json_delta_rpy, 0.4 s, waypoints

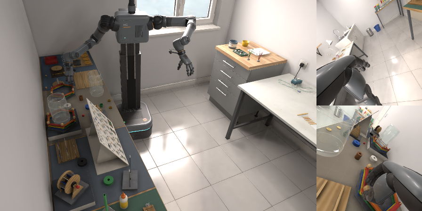R 244 -562 76, 6 -1 -100, 99 -12 6, 22, tips 17 28 124, 25 66 125, 6 66 125, -13 40 67. L 544 340 271, 0 1 -100, -87 -50 0, 96, tips 17 13 122, 29 -106 123, 6 -107 125, -18 -107 121. Base. Camera 2043 -312 1143, -76 23 -61, 25 97 6

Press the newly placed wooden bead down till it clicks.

{"right": {"position": {"x": 0.3, "y": 0.8, "z": 14.5}, "thumb": {"thumb_x": 0.1, "thumb_y": -0.3, "thumb_z": 0.0}, "index": {"index_x": -0.5, "index_y": 0.1, "index_z": 0.0}, "middle": {"middle_x": 0.0, "middle_y": 0.6, "middle_z": 0.0}, "ring": {"ring_x": 0.0, "ring_y": 0.0, "ring_z": 0.1}}, "left": {"position": {"x": -0.1, "y": 0.0, "z": 0.0}}}
